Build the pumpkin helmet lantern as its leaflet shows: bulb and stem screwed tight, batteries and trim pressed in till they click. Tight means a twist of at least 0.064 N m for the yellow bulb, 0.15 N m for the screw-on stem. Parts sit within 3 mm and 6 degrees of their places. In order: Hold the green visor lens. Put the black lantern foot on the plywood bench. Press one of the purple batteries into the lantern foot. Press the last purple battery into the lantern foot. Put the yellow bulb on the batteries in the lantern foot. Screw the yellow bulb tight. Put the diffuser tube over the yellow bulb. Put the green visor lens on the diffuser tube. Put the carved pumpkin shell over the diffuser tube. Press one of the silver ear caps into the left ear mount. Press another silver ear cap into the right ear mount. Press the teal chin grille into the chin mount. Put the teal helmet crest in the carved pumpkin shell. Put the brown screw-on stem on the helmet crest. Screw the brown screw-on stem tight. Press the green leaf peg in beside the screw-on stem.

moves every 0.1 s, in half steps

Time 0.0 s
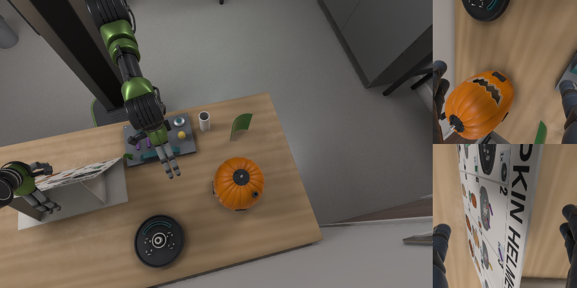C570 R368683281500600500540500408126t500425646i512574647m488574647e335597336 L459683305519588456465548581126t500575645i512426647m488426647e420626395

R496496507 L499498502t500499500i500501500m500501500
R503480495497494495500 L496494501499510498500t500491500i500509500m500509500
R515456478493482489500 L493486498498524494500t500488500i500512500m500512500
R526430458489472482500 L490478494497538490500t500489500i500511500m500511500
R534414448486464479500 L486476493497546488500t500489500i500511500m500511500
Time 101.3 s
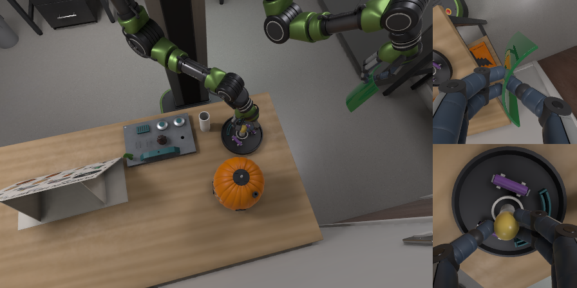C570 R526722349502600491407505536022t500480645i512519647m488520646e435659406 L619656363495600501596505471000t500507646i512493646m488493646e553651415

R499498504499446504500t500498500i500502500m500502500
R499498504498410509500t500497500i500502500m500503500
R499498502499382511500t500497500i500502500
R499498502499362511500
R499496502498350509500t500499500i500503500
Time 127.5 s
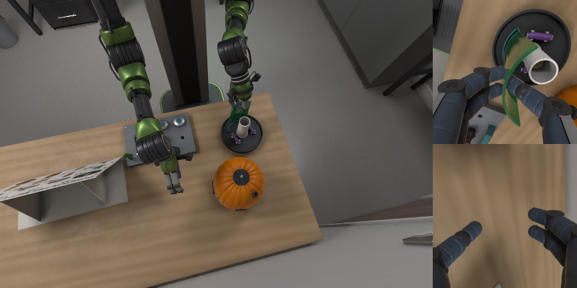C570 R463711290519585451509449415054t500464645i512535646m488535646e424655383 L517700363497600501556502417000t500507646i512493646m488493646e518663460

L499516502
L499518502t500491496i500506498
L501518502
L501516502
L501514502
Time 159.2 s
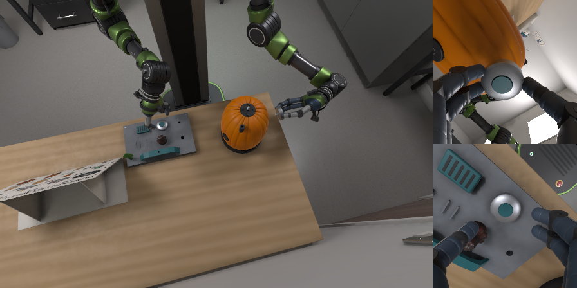C570 R438719358500600500551500586062t500460646i512539646m488539646e395672441 L559694353407520469510435425041t500527644i512469646m488470646e541670430

L519610607516462529500
L505606608516460529500
L495600609514460529500t500477493i500519495m500524493
L493584601509462529500
L500562589505464526500
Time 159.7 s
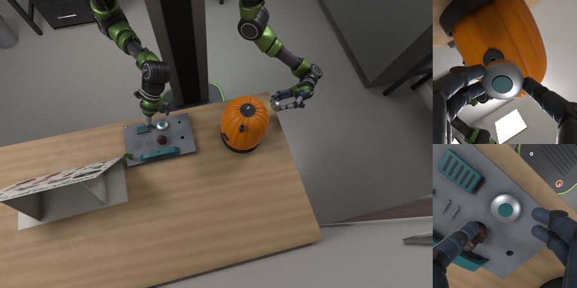C570 R438719358500600500551500586062t500460646i512539646m488539646e395672441 L560713372415506447542447427041t500528644i512470646m488470646e533674441

L505538565501472520500
L504520540
L501508520500492506500
hold
hold
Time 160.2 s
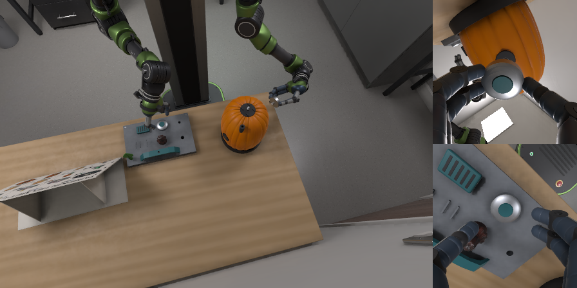C570 R438719357500600500551500586062t500460646i512539646m488539646e395672441 L561717378421500439553450431041t500528645i512470646m488470646e529675444

hold
R499522502
R497546503
R497560503
R497560503
R499550502
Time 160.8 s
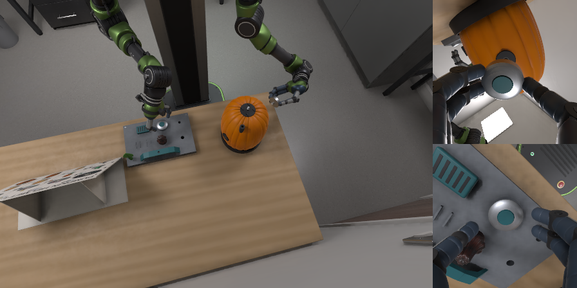C570 R438726358500600500551500586062t500460646i512539646m488539646e395672441 L561717378421500439553450431041t500528645i512470646m488470646e529675444

R498540501
R500530500
R498522501
hold
R499506502
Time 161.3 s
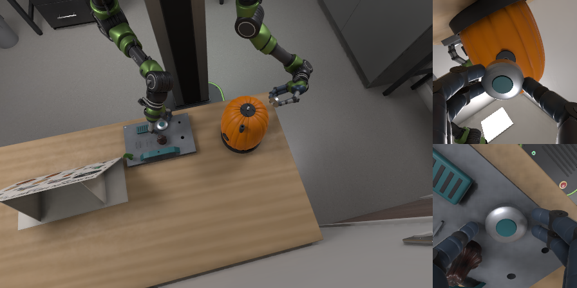C570 R438732357500600500551500586062t500460646i512539646m488539646e395672441 L561717378421500439553450431041t500528645i512470646m488470646e529675444

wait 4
Rt500505500i500495500m500495500
hold
hold
Rt500505500i500495500m500495500
Rt500505500i500495500m500495500
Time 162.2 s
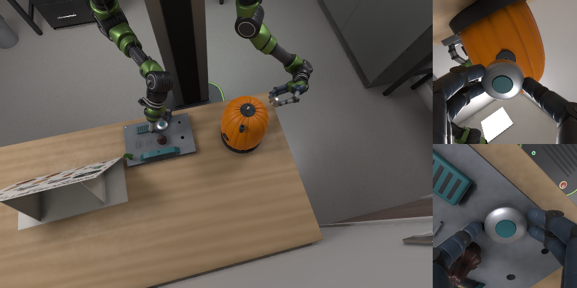C570 R438732358500600500551500586053t500464646i512534646m488535646e395672441 L561717378421500439553450431041t500528645i512470646m488470646e529675444

Rt500505500
Rt500505500i500495500m500495500
Rt500505500i500495500m500495500
Rt500502500i500499500m500495500
Rm500499500
Rt500511497i500492498m500493498
Rt500522493i500484496m500485496
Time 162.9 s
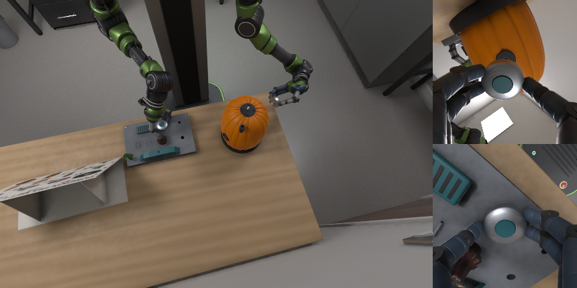C570 R438732358500600500551500586044t500469646i512530646m488530647e394672441 L561717378421500439553450431041t500528645i512470646m488470646e529675444

Rt500528489i500479494m500480494
Rt500526490i500479494m500480494
R498492501i500478494m500479494 L502498501
R498478501m500478494 L510498506
R504458501503500495500t500525492 L512498507
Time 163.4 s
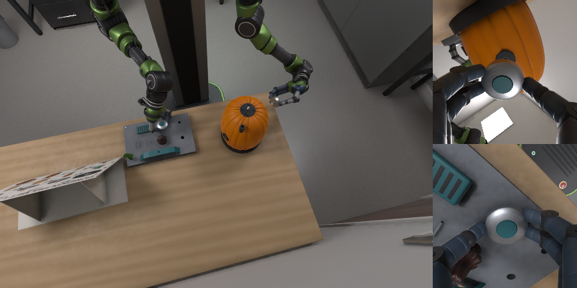C570 R438732358500600500551500586041t500472644i512529646m488530646e395672441 L562716378421500439553450431041t500528645i512470646m488470646e530675444

R517440502507498488500
R535434499513496478500
R554444494519494468500
R568460484521492461500
R576474474524490457500
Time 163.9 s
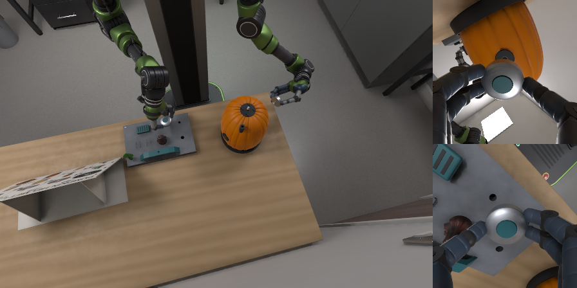C570 R445722357514599508548486586041t500472644i512529646m488529646e398673439 L563716379421500439553450431041t500528645i512470646m488470646e531674444

R582480464523488453500
R583484456522488451500
R583486447520486451500
R579488440520486451500
R576490435520486451500
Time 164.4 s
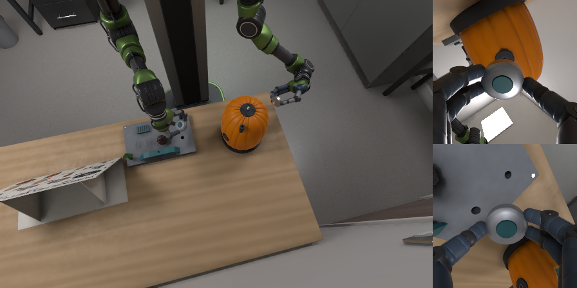C570 R462719349541588525533460586041t500472644i512529646m488529646e407675427 L563716379421500439553450431041t500528645i512470646m488470646e531674444

R571490430520486451500
R566490427521486453500
R561490426521486453500
R555490426523486453500
R550492429523486453500
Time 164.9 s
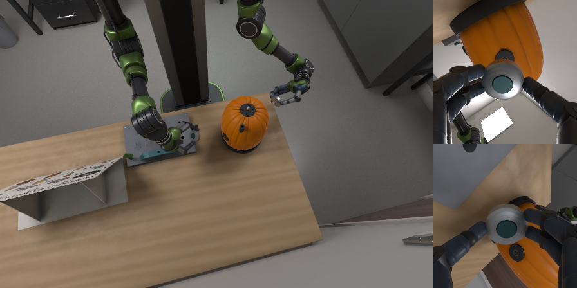C570 R475717336561567542509441580041t500472644i512529646m488529646e414674409 L563716379421500439553450431041t500528645i512470646m488470646e531674444

R543494433523488453500
R538498439523488453500
R533500446523490453500
R530504457525490452500
R527508468525492454500
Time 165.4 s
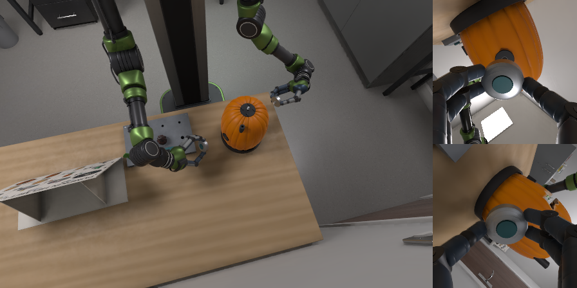C570 R484716325574538556483430569041t500472644i512529646m488529646e418669389 L563716379421500439553450431041t500528645i512470646m488470646e531674444

R524512481527494454500
R520510489525498454500
R515506494523502455500
R509500496518504464500 Lt500477493i500519494m500524492
R505496497510504477500
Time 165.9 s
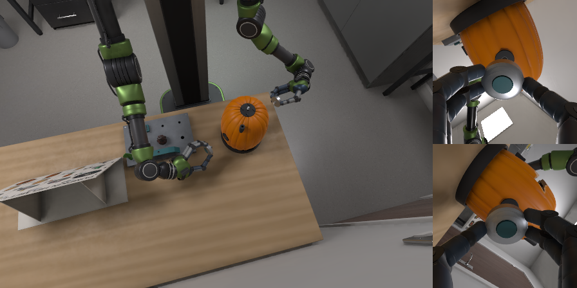C570 R488717322579505562460428557041t500472644i512529646m488529646e420661372 L563716379421500439553450431041t500528645i512470646m488470646e531674444

R502496499
hold
hold
hold
hold
hold
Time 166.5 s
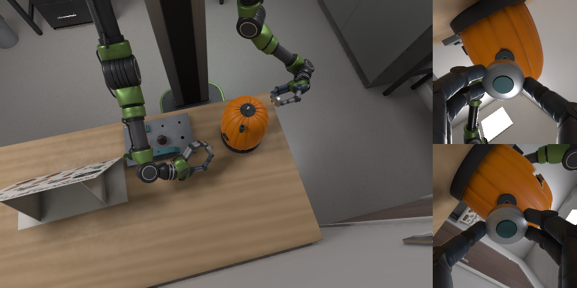C570 R488717322579500561457429556041t500472644i512529646m488529646e421659370 L563716379421500439553450431041t500529645i512470646m488471646e531674444

R520498520 L477498483
R541496537 L457498468
R556496549 L441498455
R558494549 L439496456
R550496541 L447496462
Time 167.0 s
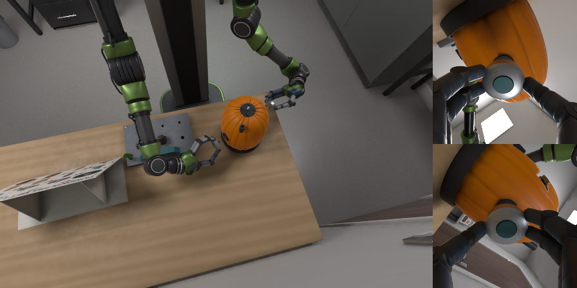C570 R496717328579500561457429556041t500472644i512529646m488529646e422663376 L555716373420500439552450431041t500529645i512470646m488471646e526675444

R540496533 L457496470
R527498524 L470498479
R519498518 L479500485
R514498513 L485498489
R511498512 L487498491
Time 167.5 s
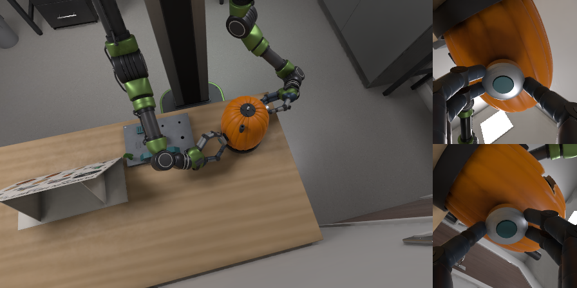C570 R501716332579500561457429556041t500472644i512529646m488530646e424665381 L550716369421500439553450431041t500529645i512470645m488471646e522675445

R509500512 L488498493
R511500512 L486500493
R509500510t500524492i500477493m500478493 L486500493
R509500510 L486500493
R509500510 L488500493
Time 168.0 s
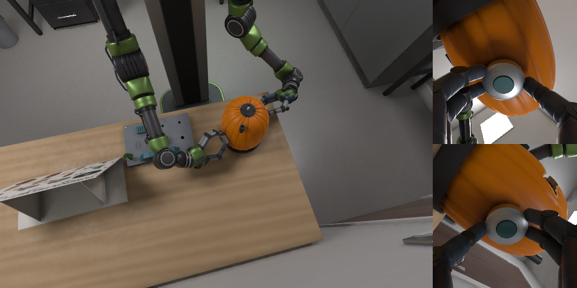C570 R503717333579500561457429556041t500471644i512529646m488529646e424665382 L548716367421500439553450431041t500529645i512471645m488471646e520675446

R511498512 L488500493
R514498513 L485500491t500475492m500522494
R516500514 L483500490
R516500514
Rt500526491i500479495m500480495 Lt500474490i500517496m500520495
L484500494
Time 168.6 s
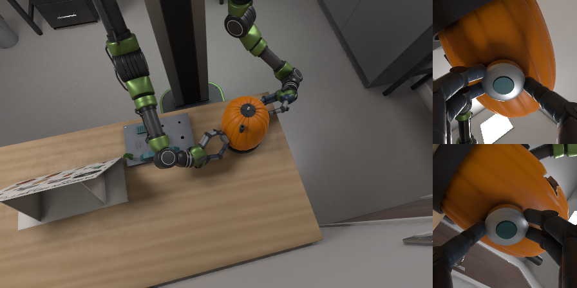C570 R503717334580500560457429556040t500472644i512529646m488529645e424665382 L548716366421500439553450431040t500528644i512471645m488471645e520675446

hold
hold
R506500509 L492500500
R499500504 L500500506
R494500500 L504500509
R489500497 L507500511
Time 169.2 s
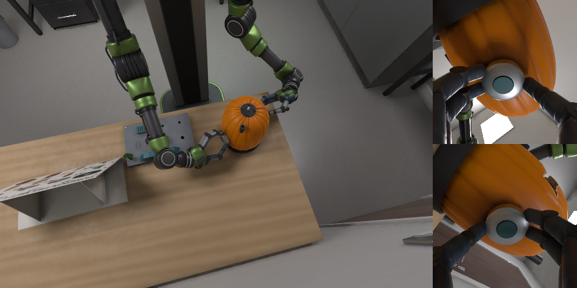C570 R503717333579500561457429556041t500472644i512529646m488530646e424665382 L548716367420500439552450431041t500529644i512470645m488471646e520675446

L507500511
L507500511
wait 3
Rt500513497i500489498m500489498 Lt500486496i500509498m500510498
Rt500500499i500499500m500499500 Lt500499500i500500501m500500501
Rt500499500i500501500m500501500 Lt500501500i500498500m500498500
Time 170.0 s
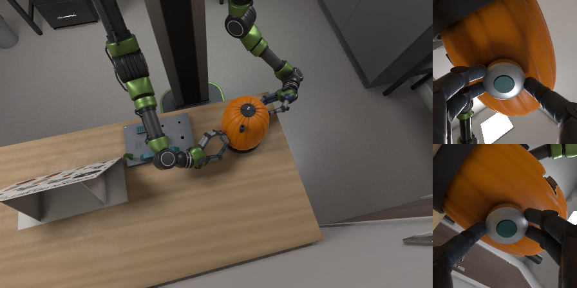C570 R503717333579500561457429556043t500470645i512530647m488531647e424665382 L548716367420500439552450431043t500531645i512470646m488470647e521675446

Rt500498500i500503500m500503500 Lt500502500i500497500m500497500
Rt500497500i500504500m500504500 Lt500503499i500496499m500496499
Rt500492500i500508499m500508499 Lt500505500i500496500m500495500
Rt500487501i500511500m500511500
Rm500508500 Li500498501
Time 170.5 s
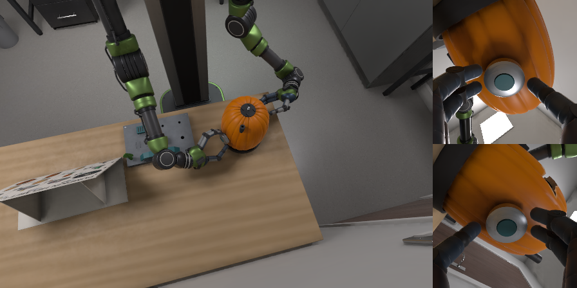C570 R502717333579500561457429556062t500460645i512539647m488540646e424665381 L549716368421500439553450431053t500536645i512466646m488465646e521675446

Rm500505500 Lt500502501i500498501
Lm500499500
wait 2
R491498496 L506498507
R478498485 L519498516
R466496474499500504500 L529488525
